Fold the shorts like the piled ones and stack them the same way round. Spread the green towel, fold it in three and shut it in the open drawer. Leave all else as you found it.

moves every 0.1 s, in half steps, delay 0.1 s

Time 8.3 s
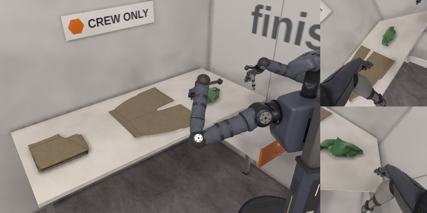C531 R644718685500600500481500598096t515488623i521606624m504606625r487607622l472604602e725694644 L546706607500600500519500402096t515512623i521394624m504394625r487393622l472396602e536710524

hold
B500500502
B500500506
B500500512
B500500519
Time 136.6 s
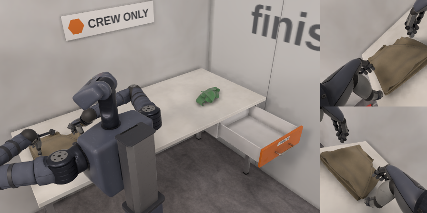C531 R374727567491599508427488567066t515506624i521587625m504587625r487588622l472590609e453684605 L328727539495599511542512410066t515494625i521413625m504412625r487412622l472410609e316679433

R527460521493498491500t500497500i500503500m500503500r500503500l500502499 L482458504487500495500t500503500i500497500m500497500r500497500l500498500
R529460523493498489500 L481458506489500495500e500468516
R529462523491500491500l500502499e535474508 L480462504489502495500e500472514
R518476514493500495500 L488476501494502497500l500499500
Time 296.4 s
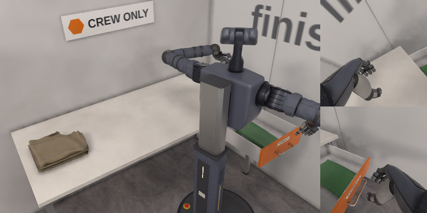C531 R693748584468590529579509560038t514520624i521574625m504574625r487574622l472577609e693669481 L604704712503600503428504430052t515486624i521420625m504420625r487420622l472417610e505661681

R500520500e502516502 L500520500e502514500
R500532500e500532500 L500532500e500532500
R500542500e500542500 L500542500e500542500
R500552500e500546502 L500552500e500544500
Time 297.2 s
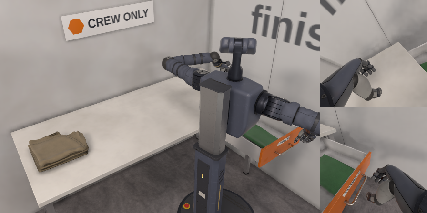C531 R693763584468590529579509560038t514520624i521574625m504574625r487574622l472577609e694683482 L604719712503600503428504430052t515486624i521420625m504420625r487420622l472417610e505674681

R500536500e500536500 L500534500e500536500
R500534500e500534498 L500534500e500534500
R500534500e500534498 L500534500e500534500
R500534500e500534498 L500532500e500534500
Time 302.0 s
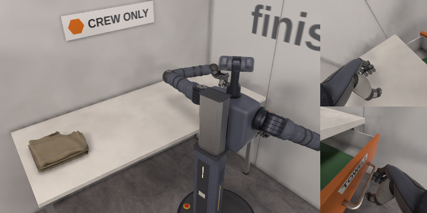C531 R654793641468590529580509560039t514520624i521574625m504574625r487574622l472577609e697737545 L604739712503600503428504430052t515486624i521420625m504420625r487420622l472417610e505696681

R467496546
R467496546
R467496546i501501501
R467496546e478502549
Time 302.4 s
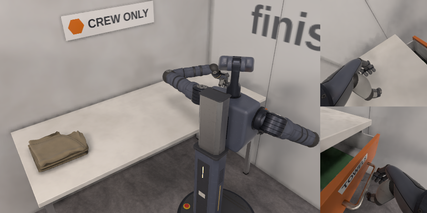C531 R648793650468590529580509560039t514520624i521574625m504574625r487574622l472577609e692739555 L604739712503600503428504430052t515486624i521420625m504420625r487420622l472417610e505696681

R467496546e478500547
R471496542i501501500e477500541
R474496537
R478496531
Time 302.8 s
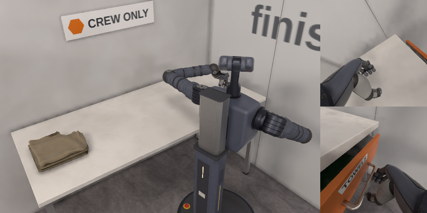C531 R642793659468590529580509560039t514520624i521574626m504574625r487574622l472577609e687740565 L604739712503600503428504430052t515486624i521420625m504420625r487420622l472417610e505696681

R481496525
R488496516
hold
hold
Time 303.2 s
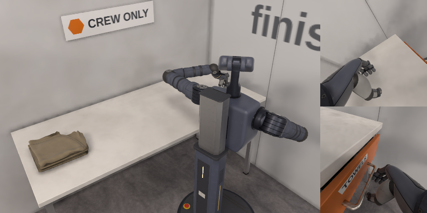C531 R639793663468590529580509560039t514520624i521575626m504574625r487574622l472577609e684740569 L604739712503600503428504430052t515486624i521420625m504420625r487420622l472417610e505696681

Ri501500499 L500500500
hold
R495498507
R492496513
R488496516
R488496516i502501501
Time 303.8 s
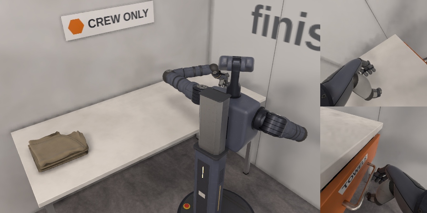C531 R639793664468590529580509560038t514520624i521574625m504574625r487574622l472577609e683741570 L604739712503600503428504430052t515486624i521420625m504420625r487420622l472417610e505696681

R490496513 L498500500
R490496513
R488496516i502502501
R486496516
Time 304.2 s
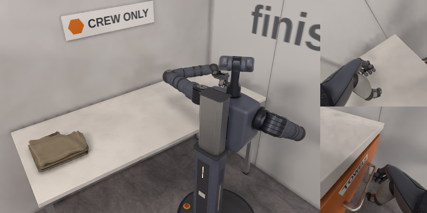C531 R638793665469590529580509559038t514520624i520573625m504574625r487574622l472577609e681741572 L604739712503600503428504430052t515486624i521420625m504420625r487420622l472417610e505696681

R484496516i503504501
R482496516
Rt501499500i504505500
R484496516i505505500
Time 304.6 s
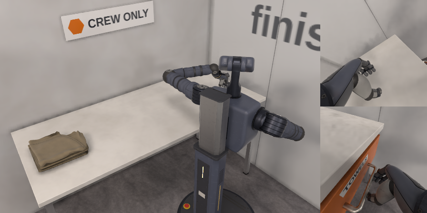C531 R638793666469590530581509558038t514520624i519572625m504574625r487574622l472577609e680741573 L604739712503600503428504430052t515486624i521420625m504420625r487420622l472417610e505696681

Ri506505500
Ri506506501
R486496514t501498500i506508501m500502500r500502500l500501500 Lt500503500i500498500m500498500r500497500l500498500
R494494501i506509501e512490497 L498500502
R506492485t502496500i507510501m500503500r500503500l501502500 L498496500t500504500i499496500m500496500r500496500l501497500
R517492476t501498500i507509501 L500494496
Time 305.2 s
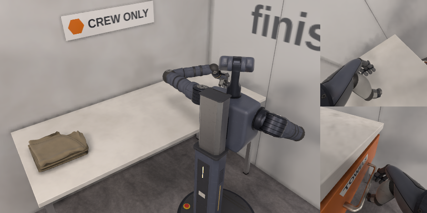C531 R638793665469590530581509558042t515518624i520575625m504575625r487576622l472578609e681741572 L604739712503600503428504430055t515488624i522418625m504418625r487417622l472415610e505696681

R524490467t500497500i505508500m500503500r500503500l500504500 L501492494t500503500i500497500m500496500r500497500l500497500
R528490462i500503500 L503490492t500503500i500497500m500497500r500497500l500497500
R528490464498498498500t499495500i496500500m500505500r500505500l500505500e529486470 L503492492t500503500i500497500m500497500r500497500l500497499
R524486467498498496500i495498500e527482475 L501492494t500504500i500496500m500497500r500497500l500498499
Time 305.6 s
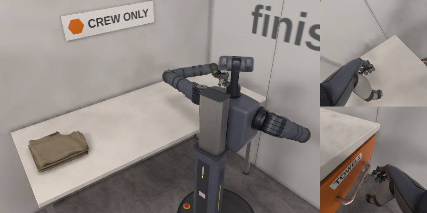C531 R642791659468590530579508560051t516515624i527585626m504579625r487579622l472581610e687740565 L604737711503600503428504430062t515492624i521415625m504414625r487414622l472411609e505696681

R522482469498500496500t500495500i496500500m500505500r500505500l500504500e523484477 L502492496m500497500r500497500l500497499
R520478469498500496500t500496500i498502500m500504500r500504500l500503500 L499492494t500504500i500496500m500496500r500496500l499494498
R521474471498500496500t500496500r500504500l500503500 L499490492
R521470473498498496500t500495500i500504500m500504500r500505500l501502500 L499490492t500504500i500496500m500496500r500496500l500495498
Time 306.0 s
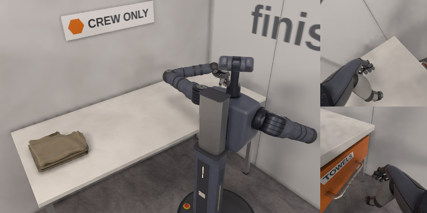C531 R647788652470591528580507560059t515510624i521584626m504584625r487584622l472587610e692736560 L605735709503600503428504430070t515496624i521410625m504410625r487410622l473410609e505696681

R521468473495498495500l500503499 L499490492
R519468474t500495500i500505500m500506500r500505500l500505498 L499490494t500505500i500496500m500496500r500496500l500495498
R519468474498500496500m500504500 L501490494
R517468476498500496500t500494500i500506500m500506500r500505500l500507497e518472486 L501490494t500504500i500496500m500496500r500496500l499496498
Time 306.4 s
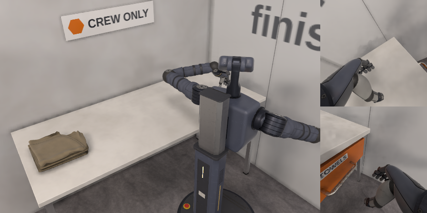C531 R652781646473593526579506561069t515505624i521589626m504589625r487590622l473589609e696732555 L604733708503600503428504430079t515500624i521406625m504406625r487406622l473406607e505696681

R517468476497500494500t500496500l499506498 L499490494t501503500i500497500m500496500r500496500l500497499
R519470475495500495500t500495500i500505500m500505500r501505500l499507497 L499492494t501503500i500497500l500497498
R517470476495500495500t500496500i500504500m500504500r501504500 L501492494t500503500i500497500m500497500r500497500l500496498
R517468476495498495500t500495500i500504500m500504500r500504500l500505498 L501490494t500503500m500497500r500497500l499497498
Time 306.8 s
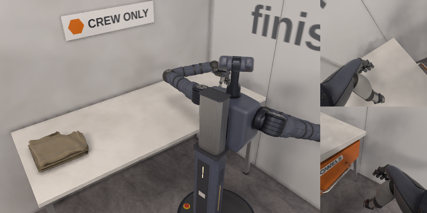C531 R656774640477594524580504560081t515499624i521595626m504595625r487595622l473595607e700727552 L604731707503600503428504430088t515505624i521402625m504402625r487401622l473402606e505695681

R517468476495498495500t500496500i500503500m500504500r500504500l500505498 L501490494t500503500i500497500m500497500r500497500l500497499
R517466476497500494500t500496500i500503500m500504500r500504500l499506497 L501490494m500497500r500497500
R515466476497500494500t500496500i500504500m500504500r500505500l499505498 L501490494t500503499i500497500m500497500r500497500
R517466478495500493500i500503499m500504499 L501490494l500499499
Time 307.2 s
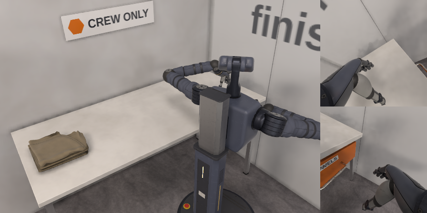C531 R660767634481596521579503561092t515493624i521600626m504600626r488601622l472600605e703722548 L605729705503600503428504430096t515509624i521397625m504398625r487397622l472398604e506695682

R516466480495500493500t500497499i500504499m500505500r500504500l500503498e511470493 L502492496t500503499i500498499m500497500r500497500l500498499
R515464478495500495500t500497499r500503500e511468491 L502492496
R513466478495500495500 L502490496i500497499l500498499
R508480487 L502494496
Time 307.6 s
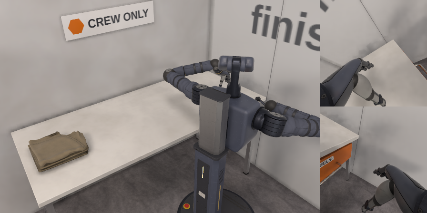C531 R664759629486597518579500561096t515489623i521603625m504606625r488606622l472601604e705716545 L605727704503600503428504430096t515512623i521398625m504395625r487394622l472396602e506695682

hold
R500500500
hold
hold
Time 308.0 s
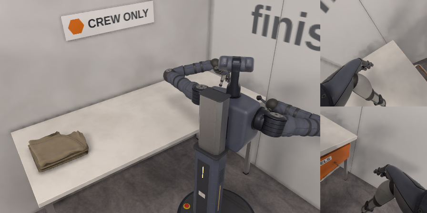C531 R665757628487598517579500561096t515488623i521604625m504606626r487607622l473601604e706714545 L605727704503600503428504430096t515512623i521395624m504394625r487393622l472395602e507695682

hold
hold
hold
hold
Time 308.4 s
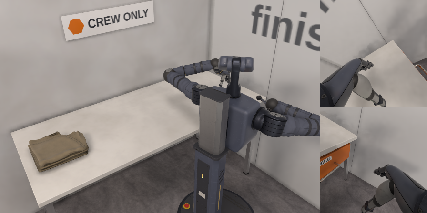C531 R665757628487598517579500561096t515488623i521604625m504606626r487607622l473601604e706714545 L605727704503600503428504430096t515512623i521395624m504394625r487393622l472395602e507695682

hold
hold
hold
hold
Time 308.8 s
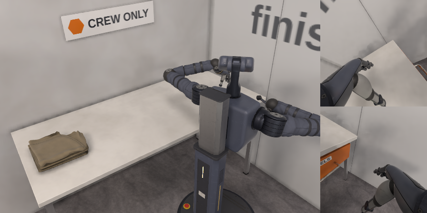C531 R665757628487598517579500561096t515488623i521604625m504606626r487607622l473601604e706714545 L605727704503600503428504430096t515512623i521395624m504394625r487393622l472395602e507695682

done
